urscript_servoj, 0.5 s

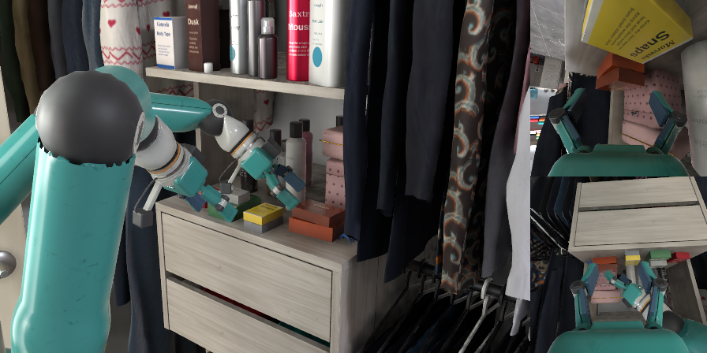R joints -41 -1 126 -58 48 72, 431 -95 107, 67 0 -74, 1 100 0, 66. L joints -24 48 61 17 43 -50, 651 -119 72, 36 -65 -67, 87 49 -1, 96. Torso joints 527. Camera -201 -736 453, 73 61 -31, 64 -77 -1
servoj([-0.7087, -0.0236, 2.1910, -1.0205, 0.8313, 1.2518]) # right
rq_move(80) # right
servoj([-0.4173, 0.8448, 1.0638, 0.3001, 0.7454, -0.8804]) # left
rq_move(0) # left
set_torso([0.527])

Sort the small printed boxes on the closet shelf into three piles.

servoj([-0.7073, -0.0229, 2.1899, -1.0195, 0.8301, 1.2500]) # right
servoj([-0.4170, 0.9009, 0.9873, 0.3185, 0.7603, -0.9102]) # left
